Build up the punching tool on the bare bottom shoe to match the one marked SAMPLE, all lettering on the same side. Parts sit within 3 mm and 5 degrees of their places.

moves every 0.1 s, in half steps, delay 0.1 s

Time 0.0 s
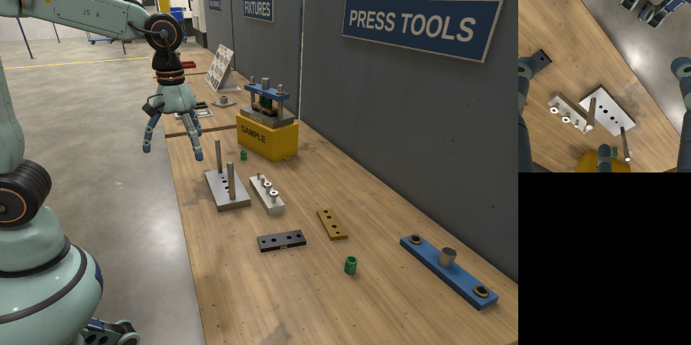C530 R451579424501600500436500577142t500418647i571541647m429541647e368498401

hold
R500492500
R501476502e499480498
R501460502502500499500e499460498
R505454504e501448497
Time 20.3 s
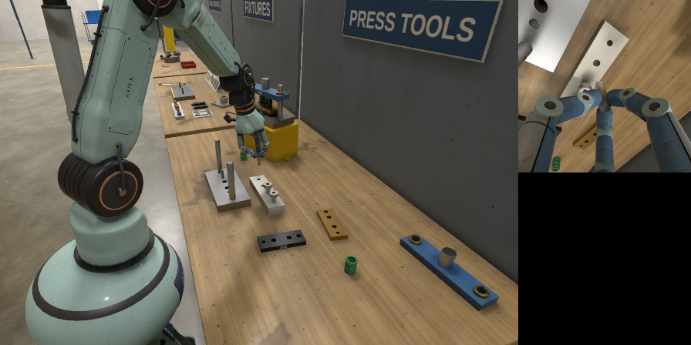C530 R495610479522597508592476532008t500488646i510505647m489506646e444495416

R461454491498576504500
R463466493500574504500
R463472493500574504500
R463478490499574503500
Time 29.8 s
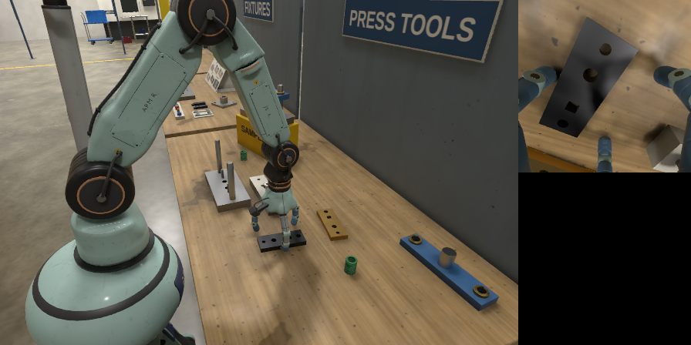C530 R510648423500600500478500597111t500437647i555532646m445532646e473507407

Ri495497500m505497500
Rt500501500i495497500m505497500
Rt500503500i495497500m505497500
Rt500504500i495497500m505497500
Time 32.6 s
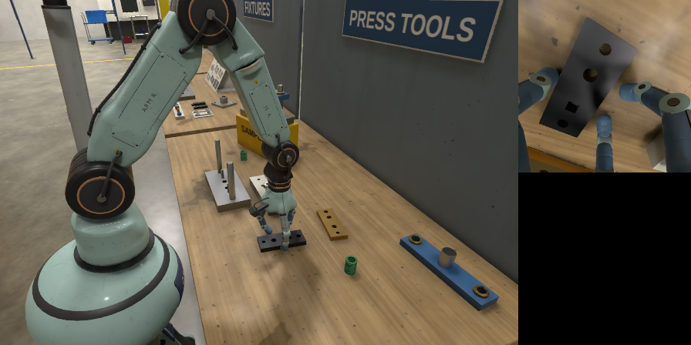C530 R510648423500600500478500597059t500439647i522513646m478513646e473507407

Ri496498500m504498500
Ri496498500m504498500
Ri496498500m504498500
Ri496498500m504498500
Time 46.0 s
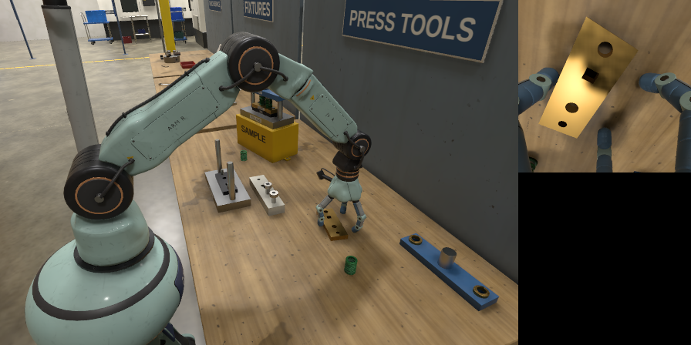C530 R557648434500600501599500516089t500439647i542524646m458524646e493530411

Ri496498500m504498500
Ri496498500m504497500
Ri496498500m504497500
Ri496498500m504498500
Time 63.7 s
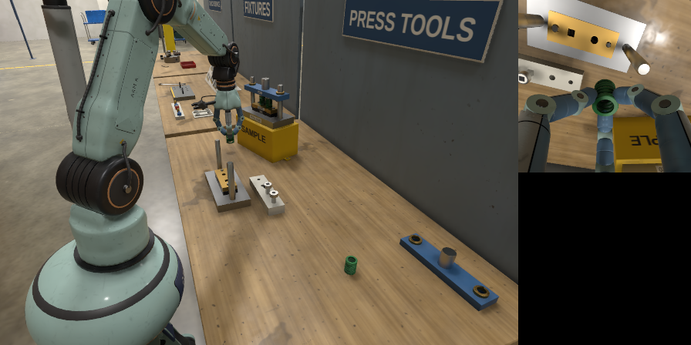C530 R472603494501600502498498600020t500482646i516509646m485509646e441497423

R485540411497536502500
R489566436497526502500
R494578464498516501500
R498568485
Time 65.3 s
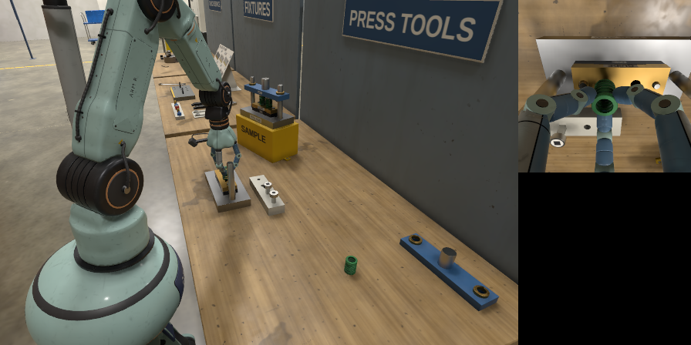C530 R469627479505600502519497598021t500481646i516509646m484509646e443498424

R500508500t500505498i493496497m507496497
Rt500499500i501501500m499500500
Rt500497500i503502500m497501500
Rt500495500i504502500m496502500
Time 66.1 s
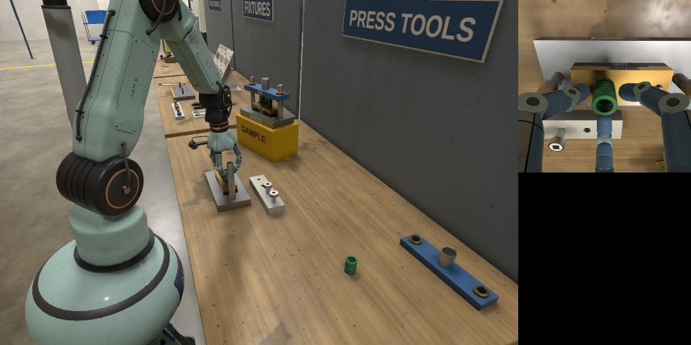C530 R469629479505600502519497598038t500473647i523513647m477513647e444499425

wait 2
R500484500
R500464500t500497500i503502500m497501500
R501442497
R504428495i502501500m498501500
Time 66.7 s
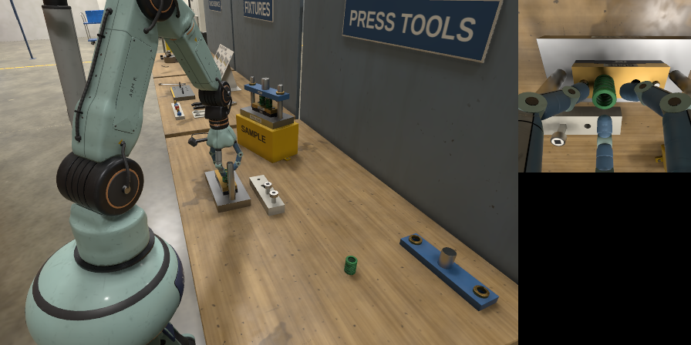C530 R469625479505600503519497598039t500472647i524514646m476514647e442498423

R512416485
R524410474498502501500
R542422458
R556438442498502501500
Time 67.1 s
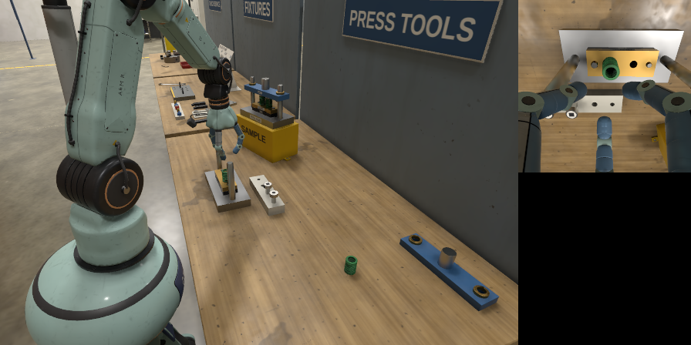C530 R472607475505600503520497598044t500470647i526515646m474515647e438492411

R564460432498504501500
R569478429498504501500
R573494424498504501500
R575504423498504501500
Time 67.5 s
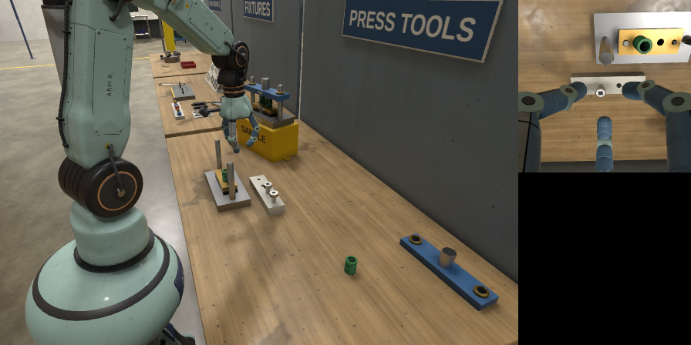C530 R485597462503600502522497598044t500470647i526515646m474515647e437489401

R575514423498504501500
R573520424497504499500
R574524426497504499500
R574528426497504499500
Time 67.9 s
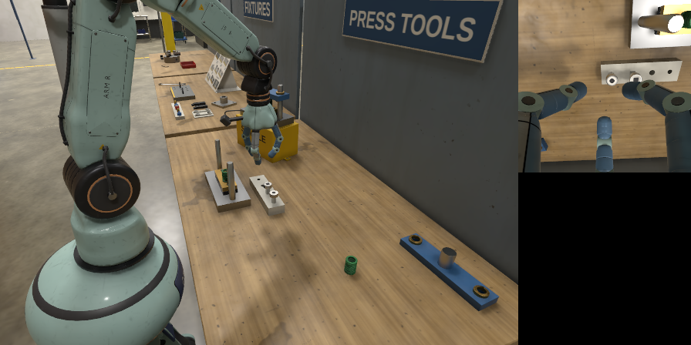C530 R501599445502600502525498597044t500470647i526515646m474515647e441490399

R573532424497504499500
R570534426500504500500
R571536428500504500500
R571538428497504499500
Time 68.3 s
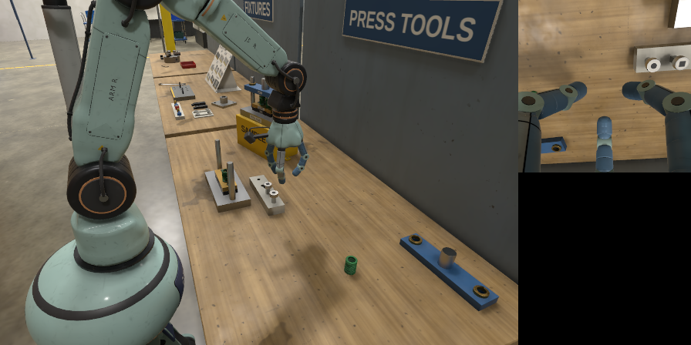C530 R516605429501600502527498596044t500470647i526515646m474515647e450493398

R572540427497504499500
R570540426497504499500
R568540427497504499500
R569542429499504498500
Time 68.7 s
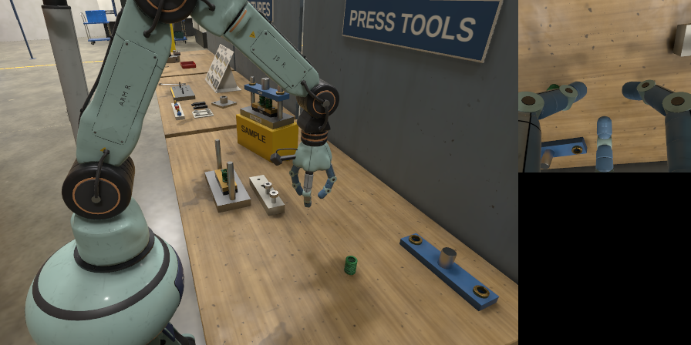C530 R531613413500600501530499595044t500470647i526515646m474515647e463498396

R569544429500504500500
R567544430498504501500
R560550437
R548556449499502498500
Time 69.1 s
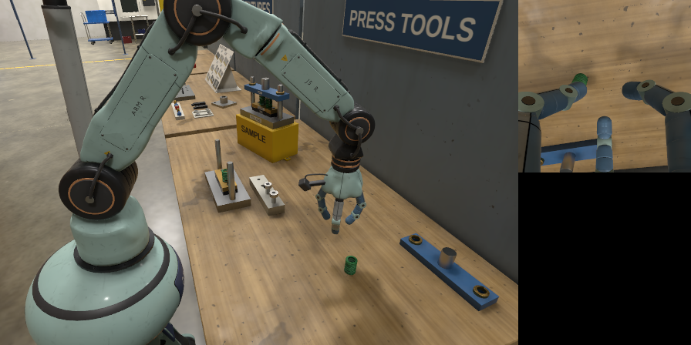C530 R546622398499600501533500594044t500470647i526515646m474515647e477507392

R532552468
R515542486499502498500
R503522498
R500508500
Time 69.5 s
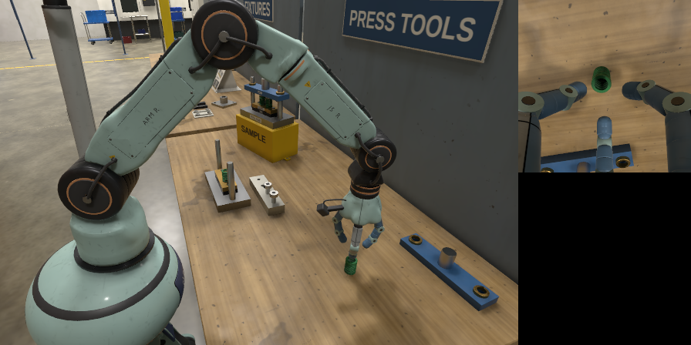C530 R553633390499600501534500594044t500470647i526515646m474515647e486515389

hold
hold
R498512497
R494524494
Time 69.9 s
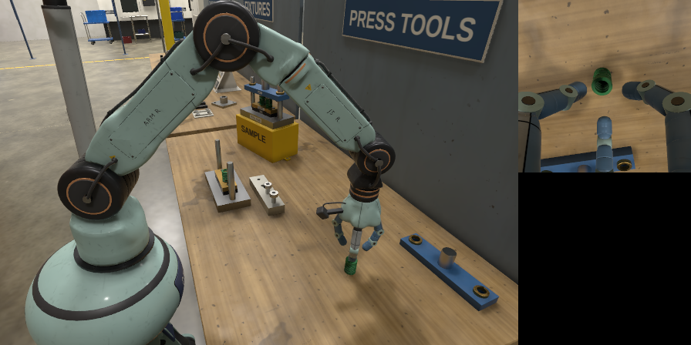C530 R553634390500600500534500594044t500470647i526515646m474515647e486515389

R495530496
R499528498
R502528499
R500524500
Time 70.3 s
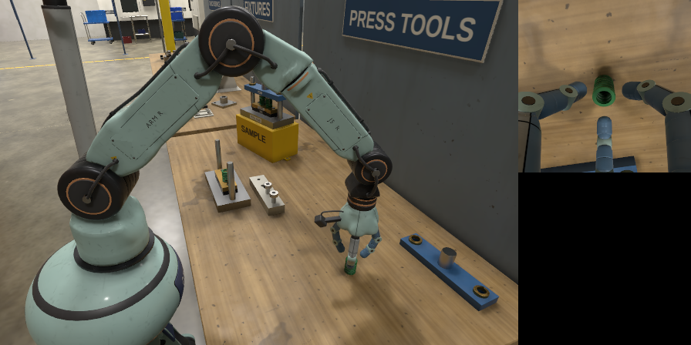C530 R552639389500600500534500594044t500470647i526515646m474515647e488517389

R499514498
R500504500
hold
hold
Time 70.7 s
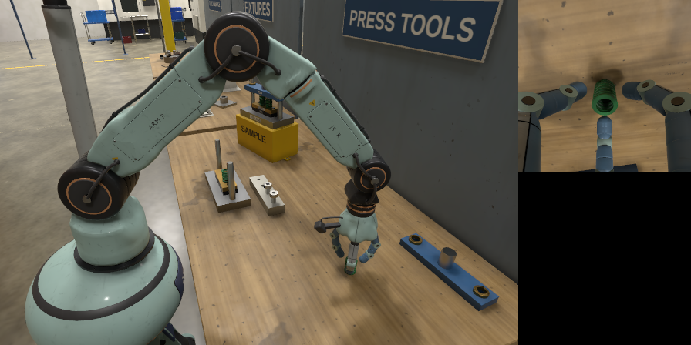C530 R552643389500600500534500594044t500470647i526515646m474515647e490519388

R500500500t500505500i496498500m504498500
hold
Rt500505500m504498500
Rt500505500i496498500m504498500
Rt500505500i496498500m504498500
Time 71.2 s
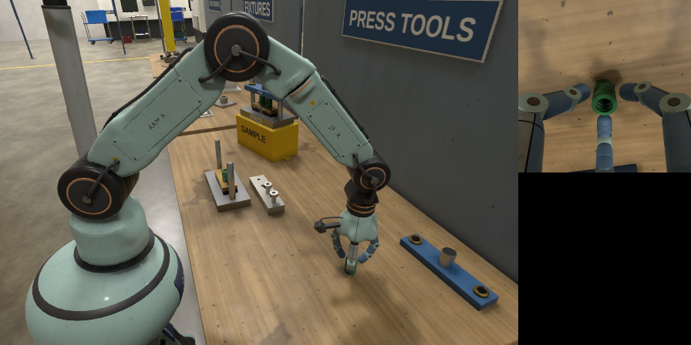C530 R552643389500600500534500594036t500475647i523513646m478513647e490519389

Rt500505500i496498500m504498500
Rt500505500i496498500m504497500
Rt500505500i496498500m504497500
Rt500501500i496497500m501500500
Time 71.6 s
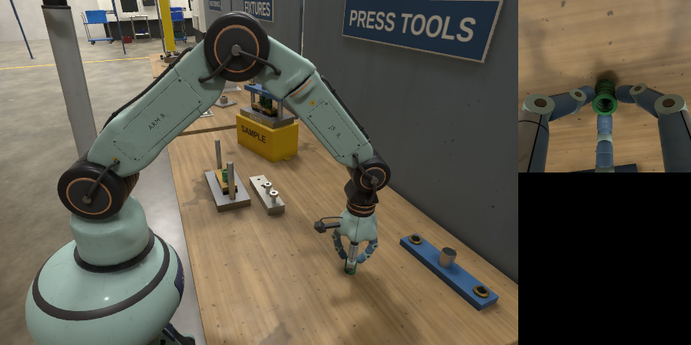C530 R552643389500600500534500594026t500480647i518511646m481511647e490519389

Rt500506497i494496497m507496496
Rt500517491i481489488m521488487
Rt500522488i476486484m526485483
hold
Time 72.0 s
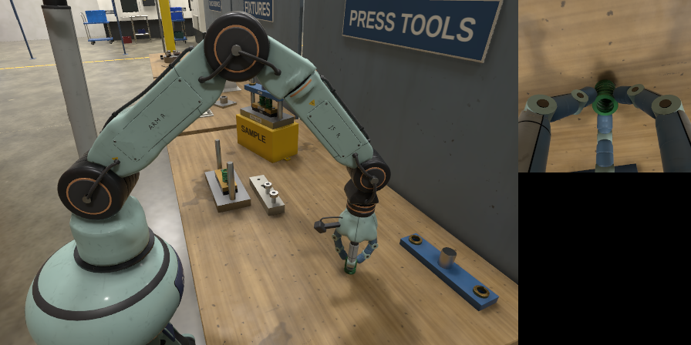C530 R552643389500600500534500594022t500482646i516510646m483510646e490519389

Rt500520490m524485485
hold
Rt500519490
hold
R500496500
R500482500
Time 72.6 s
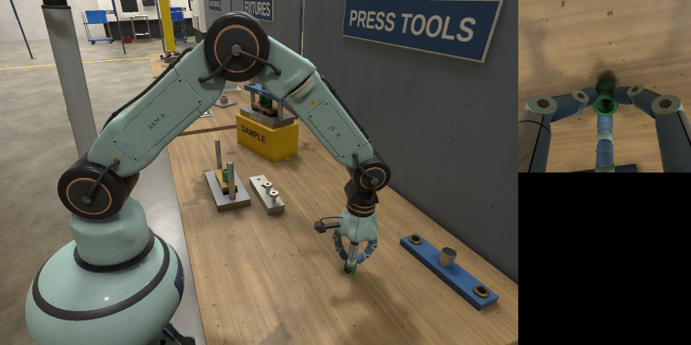C530 R552643389500600500534500594021t500483646i516509646m484510646e490519389

R496464505
R479448523
R459440544
R445444563
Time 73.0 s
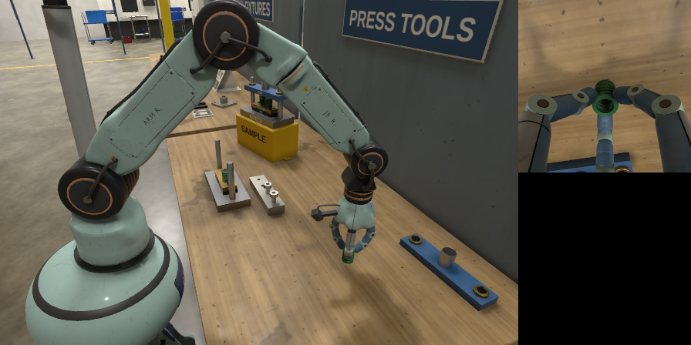C530 R548632394500600500534500594021t500483646i516509646m484510646e482511391

R437454572t500522488i474486482m526483482
R434458576t500524486i471484479m529481479
R434460576t500527484i468482476m532480476
R434460576m532480475
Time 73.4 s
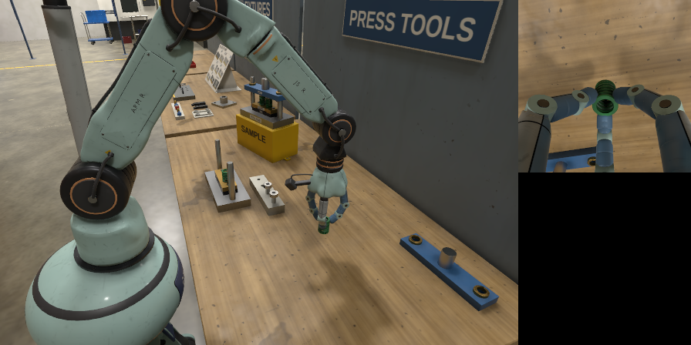C530 R536624408501600500534500594021t500483646i516510645m483509646e473504395

R433460574
R431460575
R432460577501502502500
R434460576
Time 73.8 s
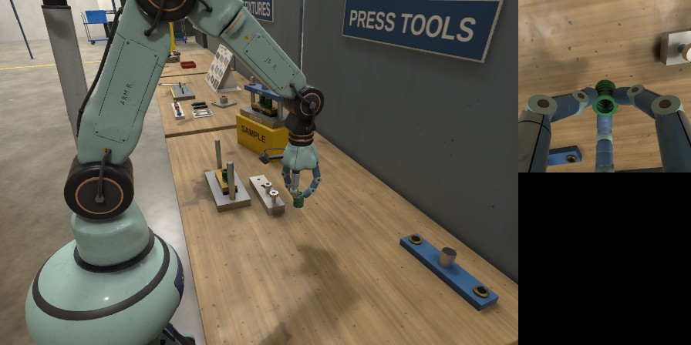C530 R521615425501600500534500594020t500483646i516510645m483509646e460497400

R434460576
R434462576
R434462579
R432464580
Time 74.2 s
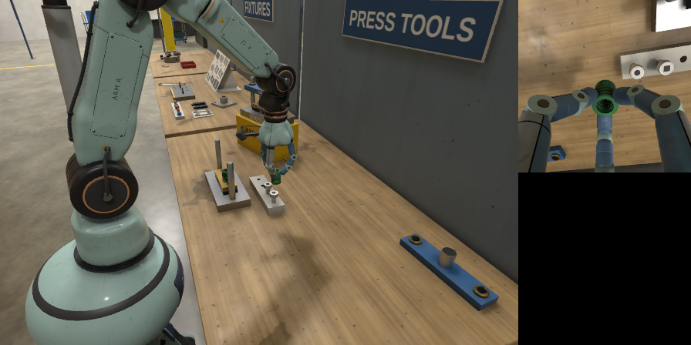C530 R507606441501600500535500594020t500483646i516510645m483509646e449493402

R432468580
R432472580
R430474581
R430480581500500500500
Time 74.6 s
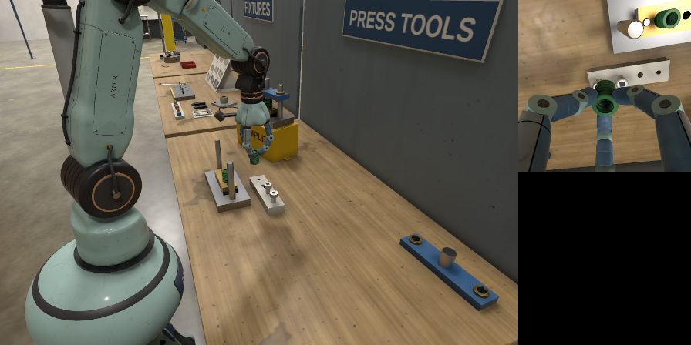C530 R492600458501600500535500594020t500483646i516510645m483509646e442491403

R431490583
R429502584501502502500
R431514583
R438536574
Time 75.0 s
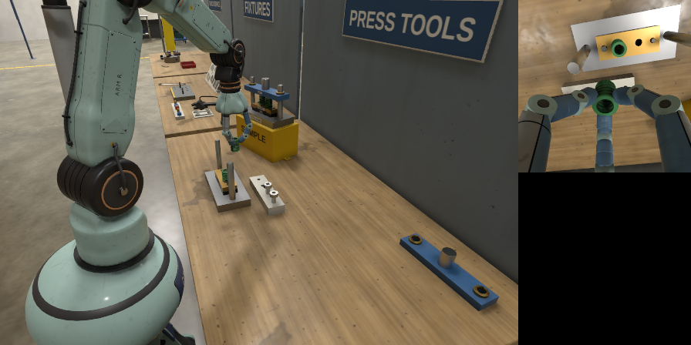C530 R476598476501600499536500593020t500483646i516510645m483509646e439492409

R446560564
R463578546
R477584528
R490570514
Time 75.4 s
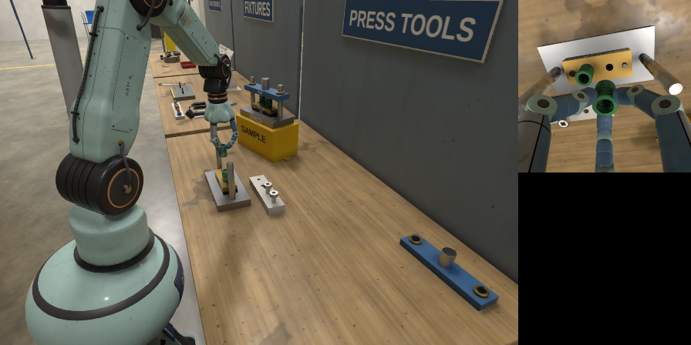C530 R466612488501600499536500593020t500483646i516510645m483509646e440496421

R498548504
R500524500
R500508500t500525485i472483479m529482479
Rt500519490i478487486m523486486
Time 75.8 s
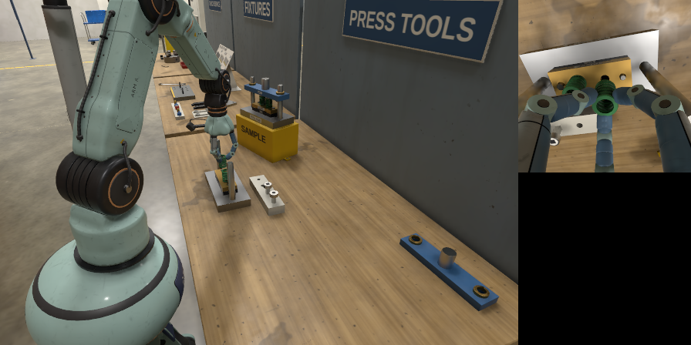C530 R465621489500600500536500593020t500483646i516510645m483509646e442500428

hold
R500502500
R502514499499500498500m524485485
R502526499496500498500
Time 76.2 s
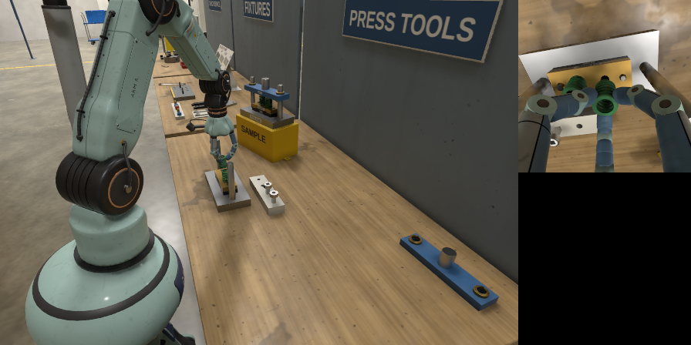C530 R465621489500600500536500593021t500483646i516510645m483510646e442500428

R501528502
R501524502
R500520500
R500514500t500515493i482490490m518489490
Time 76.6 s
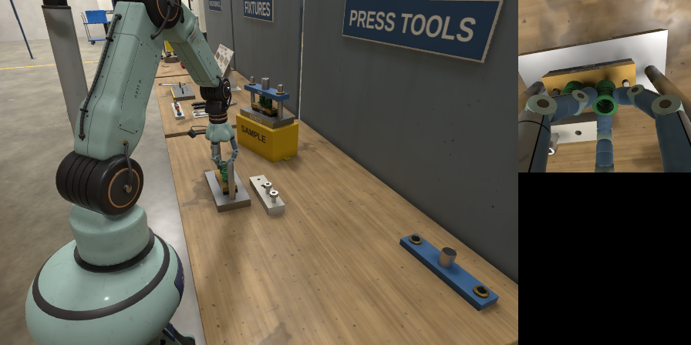C530 R466627489501600498536501593021t500483646i516510645m483510646e443502431

R500508500t500505498i494496497m507496497
Rt500499500i501500500m499500500
Rt500497500i503501500m497501500
Rt500495500i504502500m496502500
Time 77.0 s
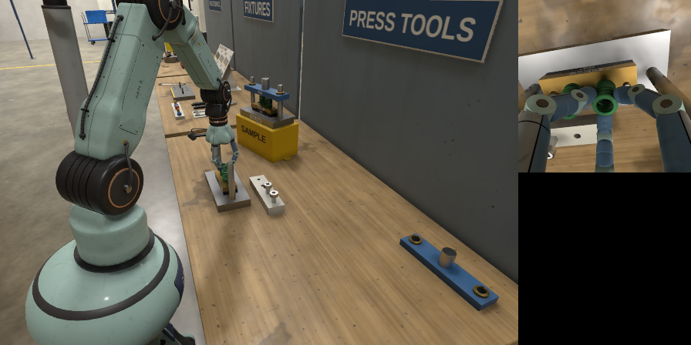C530 R466628489501600499536501593024t500481647i517510646m482510647e444503433

Rt500492500i506504500m494503500
Rm496503500
Rt500496500i503502501
hold
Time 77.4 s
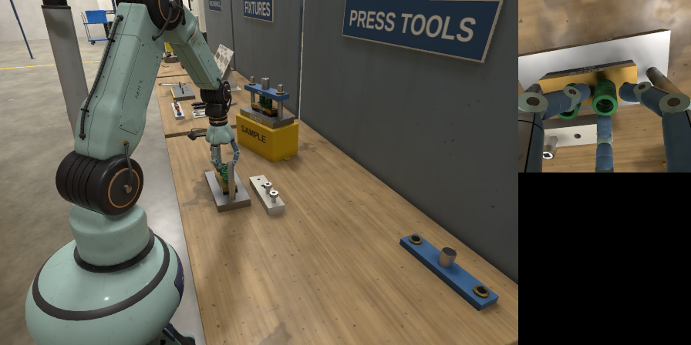C530 R466628489501600499536501593038t500473647i523514646m477513646e444503433

hold
R500482500t500497500i502501500m498501500
R500460500500498500500
R505440497500492500500t500498500m498501500
R515426491500480500500
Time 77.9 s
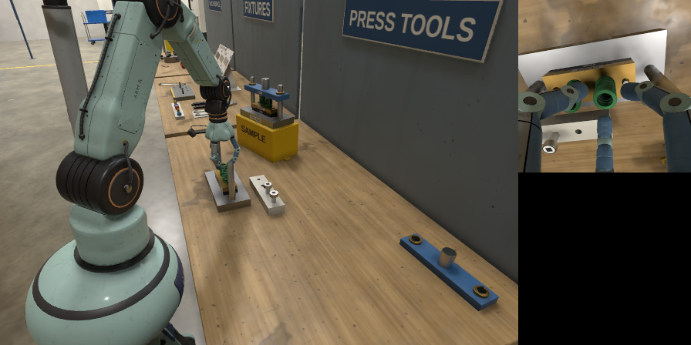C530 R466624489501600499535501594042t500471647i524514647m475514646e443501430

R531428481500458500500i501500500
R545442474500438500500
R551458473498428501500
R553472472498426501500
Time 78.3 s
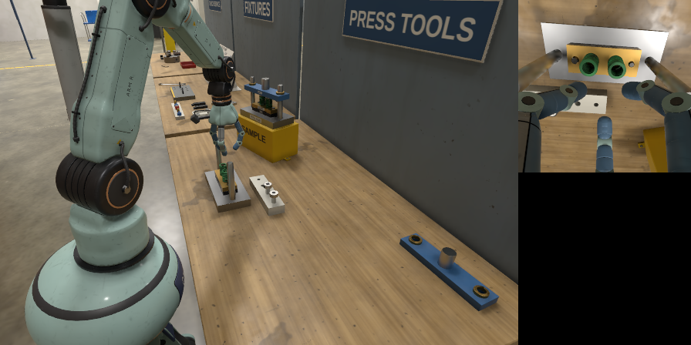C530 R472610485502600500506500600044t500470647i526515647m474515647e441496421

R552480470500426500500
R552484470500426500500
R552488470500426500500
R553494472498426501500
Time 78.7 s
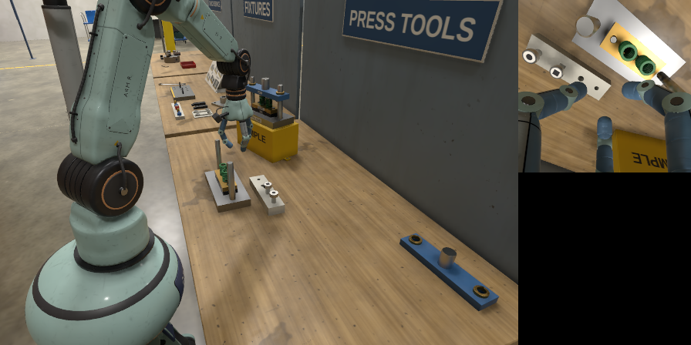C530 R483605479501600500453500588044t500470647i526515647m474515647e444495416

R553502472498426501500
R553514472500426500500
R553534472500426500500
R549554472500430500500
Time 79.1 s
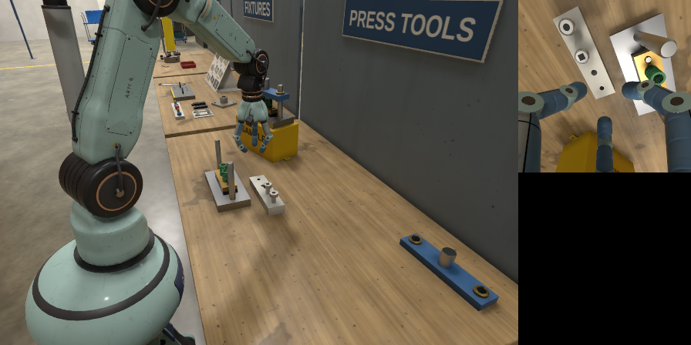C530 R495605473500600501413500550044t500470647i526515647m474515647e448496415

R538576481500448500500
R523586488499466498500
R512572493499482498500
R503548498
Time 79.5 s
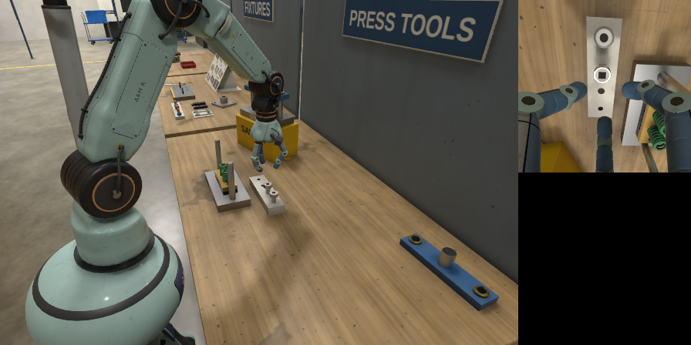C530 R503620468499600500401499512044t500470647i526515647m474515647e457502420

R500524500
hold
hold
hold
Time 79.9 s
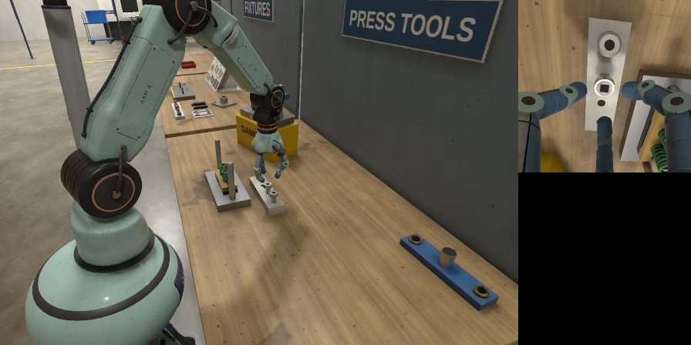C530 R504627468500600500400500510044t500470647i526515647m474515647e460504422

R499512498
R501524497
R501528497
R502526499502500499500
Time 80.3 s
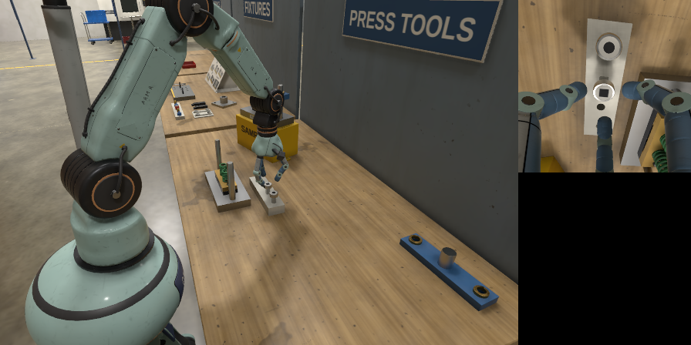C530 R504630468500600500400500510044t500470647i526515647m474515647e461505423

R500524500
R500520500
R500512500
hold
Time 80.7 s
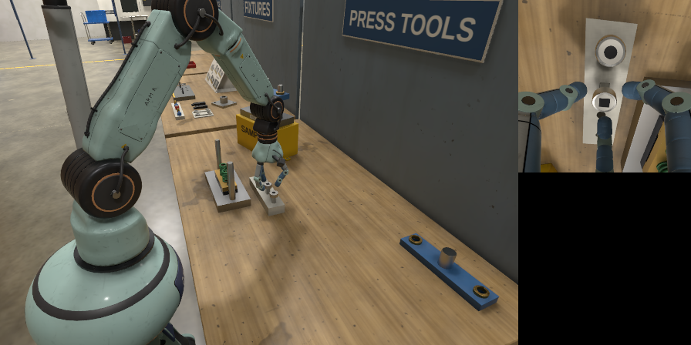C530 R504635467500600501400500510044t500470647i526515647m474515647e463507425

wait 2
Rt500505500i495498500m504498500
hold
Rt500505500i495497500m504498500
Rt500505500i495497500m504497500
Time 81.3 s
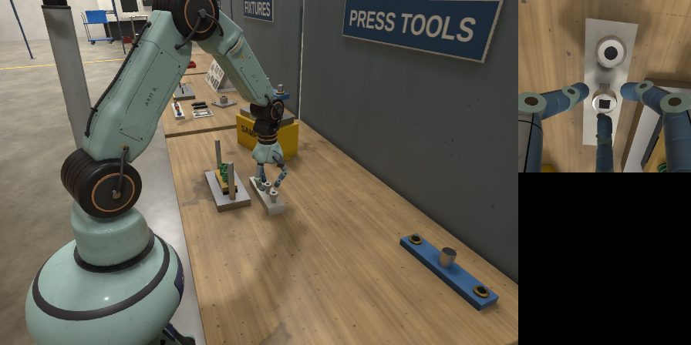C530 R504635467500600501400500510038t500474647i523514647m477514647e463507425

Rt500505500i496497500m504497500
Rt500505500i495497500m504497500
Rt500505500i495497500m504498500
Rt500501500i495497500m505498500
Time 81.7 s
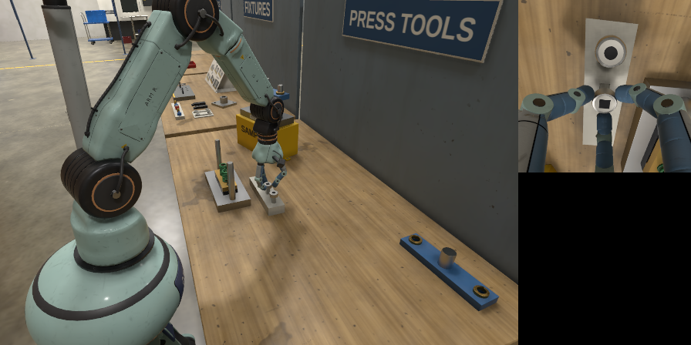C530 R504635467500600501400500510027t500479647i518511647m481511647e463507425

Rt500506497i492496496m508496496
Rt500517492i480488487m521488488
Rt500526485i469482476m531482477
Rt500528483i467481473m533481474
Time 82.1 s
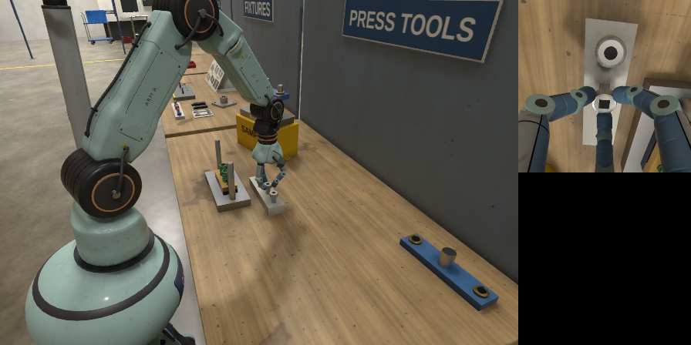C530 R504635467500600501400500510022t500481646i516509646m483510646e463508425

Ri468482475
Rt500526484m532481475
hold
Rm532480475
